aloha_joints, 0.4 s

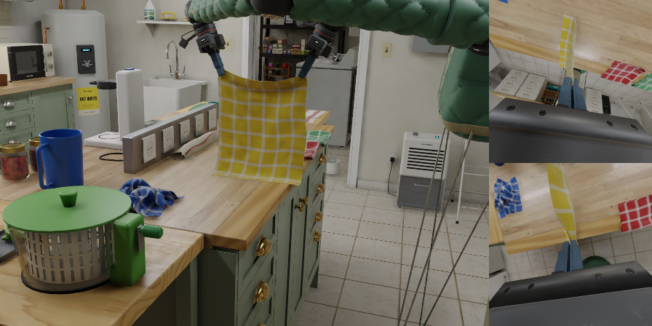R joints 131 12 -122 128 82 -55 117, 586 92 1246, 42 6 -91, 0 -100 -7, 2. L joints 98 24 -100 74 115 -104 -129, 857 92 1238, -42 7 -90, 0 -100 -7, 2. Torso joints 857. Base. Camera 265 1575 1400, 31 -91 -28, -94 -33 2
[1.712, 0.418, -1.752, 1.293, 2.009, -1.819, -2.249, 0.02, 2.279, 0.207, -2.136, 2.235, 1.431, -0.957, 2.037, 0.02, 0.857, 0.000, 0.000, 0.000]

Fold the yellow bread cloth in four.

[1.677, 0.326, -1.770, 1.244, 1.994, -1.792, -2.210, 0.00, 2.241, 0.303, -2.221, 2.317, 1.265, -0.920, 2.096, 0.00, 0.857, 0.000, 0.000, 0.000]
